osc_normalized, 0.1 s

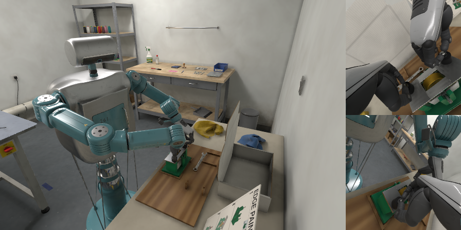R 482 77 115, 0 1 -100, -49 87 1, 4, tips 18 30 106, 19 55 108, 6 44 74. L 466 197 115, 0 0 -100, -99 -17 0, 2, tips 18 -33 106, 19 -57 108, 6 -43 74. Base. Camera 906 -539 721, -52 73 -45, 82 57 -2

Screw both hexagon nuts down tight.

[0.000, 0.000, 0.000, -0.006, -0.001, -0.223, 0.94, 0.000, 0.009, 0.000, -0.002, 0.008, -0.007, 0.000, 0.000, 0.000, 0.005, -0.001, 0.000, -0.001, 0.002, -0.225, 1.00, 0.000, -0.010, -0.005, 0.000, 0.008, -0.003, 0.000, 0.000, 0.000, 0.000, 0.000, 0.000]
